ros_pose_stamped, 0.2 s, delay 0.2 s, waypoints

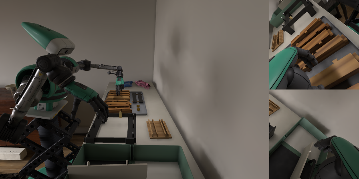R 401 -523 298, 0 0 -100, 100 -1 0, 96, tips 15 -12 123, 21 106 124, 4 106 125, -13 107 122, -28 104 102. L 451 365 87, 1 0 -100, 1 100 0, 49, tips 15 -15 124, 24 -78 125, 6 -79 125, -10 -40 67, -21 -39 60. Base. Camera 541 -1058 566, 4 95 -30, 100 -4 0
right_pose: {position: {x: 0.4008, y: -0.5229, z: 0.2978}, orientation: {x: -0.712, y: -0.702, z: -0.001, w: 0.002}}
right_gripper: {position: 0.0960}
right_thumb: {thumb_x: 0.0150, thumb_y: -0.0121, thumb_z: 0.1230}
right_index: {index_x: 0.0211, index_y: 0.1057, index_z: 0.1242}
right_middle: {middle_x: 0.0040, middle_y: 0.1063, middle_z: 0.1253}
right_ring: {ring_x: -0.0125, ring_y: 0.1067, ring_z: 0.1216}
right_little: {little_x: -0.0281, little_y: 0.1044, little_z: 0.1022}
left_pose: {position: {x: 0.4513, y: 0.3651, z: 0.0873}, orientation: {x: 0.005, y: 1.000, z: -0.001, w: 0.005}}
left_gripper: {position: 0.0488}
left_thumb: {thumb_x: 0.0149, thumb_y: -0.0149, thumb_z: 0.1241}
left_index: {index_x: 0.0238, index_y: -0.0784, index_z: 0.1254}
left_middle: {middle_x: 0.0059, middle_y: -0.0790, middle_z: 0.1249}
left_ring: {ring_x: -0.0100, ring_y: -0.0404, ring_z: 0.0666}
left_little: {little_x: -0.0215, little_y: -0.0388, little_z: 0.0600}
base: {forward: 0.0000, left: 0.0000, turn_left: 0.000}

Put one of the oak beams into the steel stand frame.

right_pose: {position: {x: 0.4007, y: -0.5230, z: 0.2980}, orientation: {x: -0.707, y: -0.707, z: 0.000, w: 0.001}}
right_thumb: {thumb_x: 0.0149, thumb_y: -0.0120, thumb_z: 0.1231}
right_index: {index_x: 0.0211, index_y: 0.1056, index_z: 0.1243}
right_ring: {ring_x: -0.0126, ring_y: 0.1067, ring_z: 0.1216}
left_pose: {position: {x: 0.4507, y: 0.3672, z: 0.0732}, orientation: {x: 0.004, y: 1.000, z: 0.001, w: 0.004}}
left_gripper: {position: 0.0491}
left_thumb: {thumb_x: 0.0150, thumb_y: -0.0148, thumb_z: 0.1240}
left_index: {index_x: 0.0238, index_y: -0.0784, index_z: 0.1252}
left_middle: {middle_x: 0.0059, middle_y: -0.0791, middle_z: 0.1248}
left_ring: {ring_x: -0.0101, ring_y: -0.0399, ring_z: 0.0663}
left_little: {little_x: -0.0216, little_y: -0.0385, little_z: 0.0606}
base: {forward: -0.0005, left: 0.0006, turn_left: -0.001}
